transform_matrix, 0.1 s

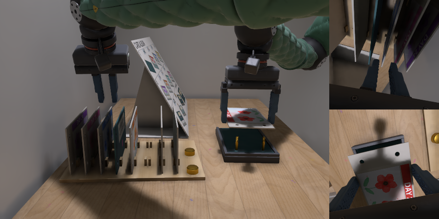R 582 -39 889, 2 0 -100, 100 1 2, 99. L 909 -24 943, 3 -37 -93, 100 8 0, 20. Base. Camera 732 635 1092, 6 -96 -26, -100 -6 -1
right matrix: -0.010 1.000 0.017 0.582 1.000 0.010 0.002 -0.039 0.001 0.017 -1.000 0.889; gripper: 0.099
left matrix: -0.072 0.997 0.026 0.909 0.927 0.077 -0.368 -0.024 -0.369 -0.002 -0.929 0.943; gripper: 0.020
base: 0.000 0.000 0.000

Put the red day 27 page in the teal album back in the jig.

right matrix: -0.003 1.000 -0.001 0.580 1.000 0.003 0.000 -0.040 0.000 -0.001 -1.000 0.873; gripper: 0.085
left matrix: -0.073 0.997 0.027 0.909 0.927 0.078 -0.368 -0.024 -0.369 -0.002 -0.929 0.943
